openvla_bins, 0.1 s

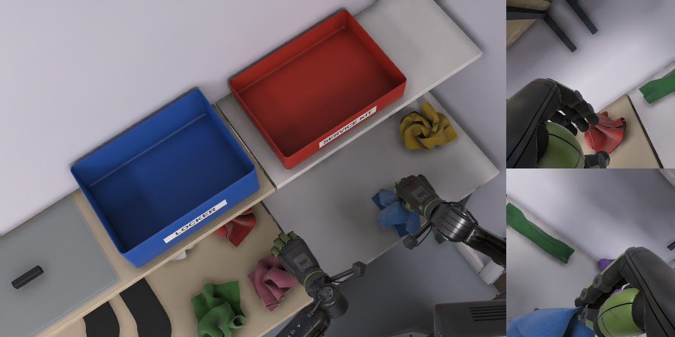R 375 74 1814, -5 13 99, -54 -84 9, 0, tips 14 38 125, 23 48 125, 5 49 125, -13 47 121, -28 49 109. L 102 201 1812, -17 -3 98, 52 84 12, 31, tips 15 -23 124, 21 -70 125, 4 -70 125, -13 -71 122, -28 -72 109. Base. Camera 1932, -10 -37 -92

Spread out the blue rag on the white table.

128 128 128 128 128 128 0 128 128 128 128 128 128 128 128 128 128 128 128 128 128 128 128 128 128 128 128 128 84 128 128 128 128 128 128 128 128 128 128 128 128 128 128 128 128 128 128
